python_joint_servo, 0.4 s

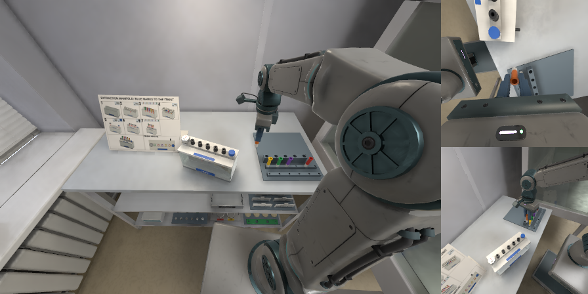R joints -21 2 -8 109 0 69 106, 443 90 243, 0 0 -100, 100 -6 0, 18. Torso joints 481. Base. Camera 1 164 641, 67 12 -74, 17 -98 0
arm.servo_j([-0.368, 0.043, -0.139, 1.901, 0.003, 1.199, 1.857])
arm.gripper.move(0.018)
torso.move(0.481)
base.move(0.000, 0.000, 0.000)

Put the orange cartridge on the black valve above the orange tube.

arm.servo_j([-0.513, 0.076, -0.010, 1.806, 0.001, 1.260, 2.255])
arm.gripper.move(0.000)
